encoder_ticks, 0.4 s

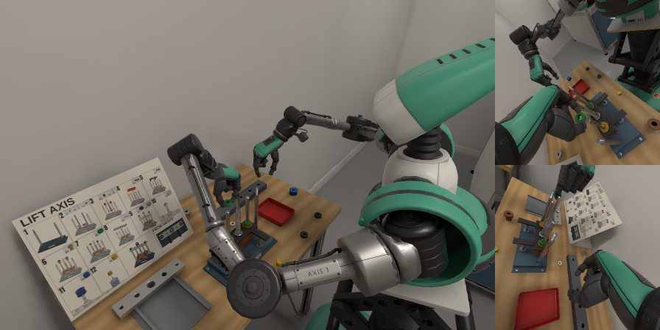R joints 73 53 -55 119 73 -74 15, 483 -101 963, 0 -1 -100, 71 71 -1, 17, tips 15 25 124, 15 69 125, 6 44 74, -10 40 66, -21 39 59. L joints 76 39 -44 87 105 -104 -61, 490 144 1005, 0 -1 -100, 36 93 -1, 9, tips 15 -30 124, 16 -64 126, 7 -44 66, -10 -42 59, -21 -40 54. Torso joints 212. Base. Camera 160 678 1498, 39 -77 -51, -89 -46 1
2879,2649,1423,3406,2874,1208,2218,17,15,25,124,15,69,125,6,44,74,-10,40,66,-21,39,59,2915,2486,1549,3041,3247,866,1351,9,15,-30,124,16,-64,126,7,-44,66,-10,-42,59,-21,-40,54,212,0,0,2048

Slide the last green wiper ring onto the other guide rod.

2878,2650,1423,3405,2874,1208,2218,17,15,25,124,15,70,125,6,44,74,-10,40,66,-21,39,59,2881,2503,1549,3062,3233,887,1332,0,16,-34,123,16,-59,124,7,-44,65,-10,-42,59,-21,-40,54,212,0,0,2048
